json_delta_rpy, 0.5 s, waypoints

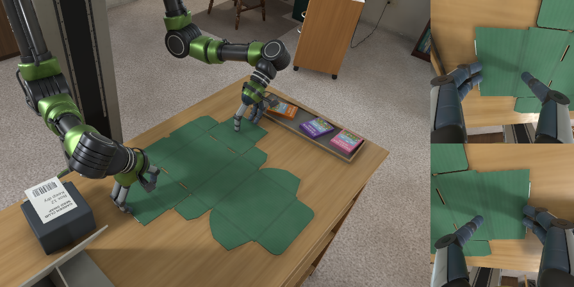R 537 -219 23, 1 12 -99, 0 -99 -12, 68, tips 0 -42 145, 12 43 147, -12 43 146. L 536 217 23, 0 -12 -99, 0 -99 12, 67, tips 0 42 146, 12 -42 146, -12 -42 146. Base. Camera 1012 -539 746, -45 57 -68, 73 68 9

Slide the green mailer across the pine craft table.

{"right": {"position": {"x": -8.9, "y": 5.8, "z": -1.9}, "rotation": {"roll": 1.1, "pitch": 0.1, "yaw": -0.1}, "grip": 0.42, "thumb": {"thumb_x": 0.0, "thumb_y": -0.2, "thumb_z": 0.0}, "index": {"index_x": 0.0, "index_y": -14.0, "index_z": -1.0}, "middle": {"middle_x": 0.0, "middle_y": -13.0, "middle_z": 0.0}}, "left": {"position": {"x": -8.3, "y": -1.7, "z": -1.5}, "rotation": {"roll": -1.2, "pitch": 0.1, "yaw": 0.0}, "grip": 0.41, "thumb": {"thumb_x": 0.0, "thumb_y": 0.2, "thumb_z": 0.0}, "index": {"index_x": 0.0, "index_y": 11.8, "index_z": -0.7}, "middle": {"middle_x": 0.0, "middle_y": 12.4, "middle_z": -0.8}}, "base": {"forward": -96.1, "left": 27.7, "turn_left": 0.0}}
